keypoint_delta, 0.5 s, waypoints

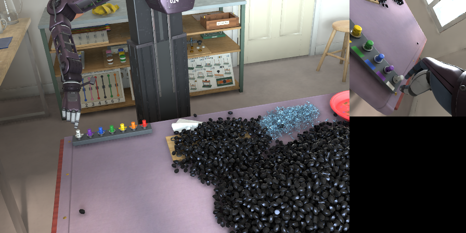R -400 660 1158, -19 98 -4, 27 1 -96, 9, tips 12 24 105, 13 55 106, 6 37 62, -9 34 56, -18 33 50. Base. Camera 733, -3 49 87, 100 7 0

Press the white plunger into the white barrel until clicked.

R474496497547505504546504513t500500500i500500500m500500499r500500500l500500500 B500500500
